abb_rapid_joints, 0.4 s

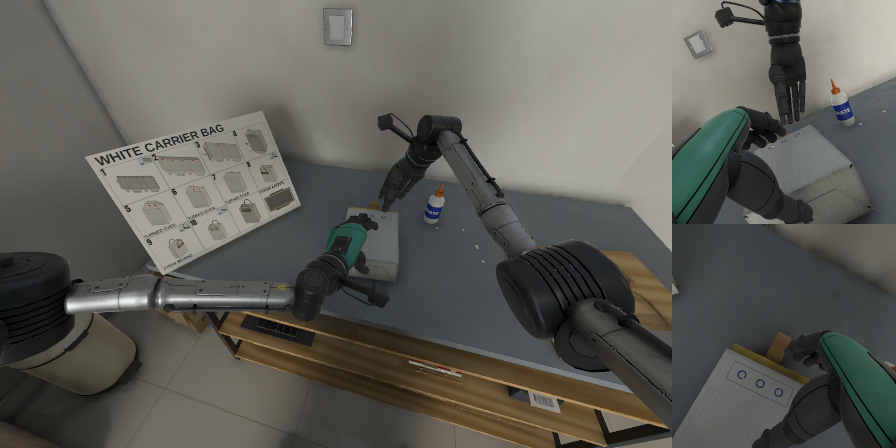R joints 70 9 -25 48 36 -84 31, 679 -127 121, -31 38 -87, 91 -13 -38, 96, tips 15 -13 123, 21 105 124, 4 106 125, -13 106 121, -28 102 103. L joints 76 31 -101 107 -19 -52 113, 538 -74 98, 49 -43 -76, -78 18 -60, 84, tips 15 3 125, 21 -97 126, 4 -97 125, -13 -97 121, -28 -97 106. Torso joints 220. Base. Head 0 34. Camera 155 0 526, 73 0 -68, 0 -100 0
T_ROB_R: MoveAbsJ [69.8,9.1,-24.7,48.4,35.6,-84.5,30.6], vmax, fine, tool0;
T_ROB_R: g_MoveTo 96.0;
T_ROB_R: Set_thumb [14.9,-12.5,122.8];
T_ROB_R: Set_index [21.2,105.4,123.8];
T_ROB_R: Set_middle [4.0,106.5,124.9];
T_ROB_R: Set_ring [-13.0,106.1,121.4];
T_ROB_R: Set_little [-27.6,102.2,103.4];
T_ROB_L: MoveAbsJ [76.1,31.0,-101.2,107.2,-19.4,-52.3,112.8], vmax, fine, tool0;
T_ROB_L: g_MoveTo 84.3;
T_ROB_L: Set_thumb [15.2,2.6,124.8];
T_ROB_L: Set_index [21.4,-96.7,125.5];
T_ROB_L: Set_middle [4.5,-96.8,125.1];
T_ROB_L: Set_ring [-12.6,-96.9,121.5];
T_ROB_L: Set_little [-28.1,-97.4,105.8];
Set_torso [220.4];
Set_base [0.0,0.0,0.0];
Set_head [-0.1,34.0];

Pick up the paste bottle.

T_ROB_R: MoveAbsJ [63.5,13.0,-22.5,59.6,35.9,-84.6,34.2], vmax, fine, tool0;
T_ROB_R: g_MoveTo 81.7;
T_ROB_R: Set_thumb [14.9,1.4,124.4];
T_ROB_R: Set_index [21.2,92.0,125.4];
T_ROB_R: Set_middle [4.0,96.5,125.4];
T_ROB_R: Set_ring [-12.4,97.3,121.7];
T_ROB_R: Set_little [-27.6,96.1,106.4];
T_ROB_L: MoveAbsJ [78.9,33.3,-101.3,109.3,-11.5,-52.2,108.5], vmax, fine, tool0;
T_ROB_L: g_MoveTo 84.7;
T_ROB_L: Set_thumb [15.3,2.5,124.9];
T_ROB_L: Set_index [21.2,-97.4,125.4];
T_ROB_L: Set_middle [4.5,-97.0,125.1];
T_ROB_L: Set_ring [-12.5,-97.1,121.5];
Set_base [-0.1,0.0,0.0];
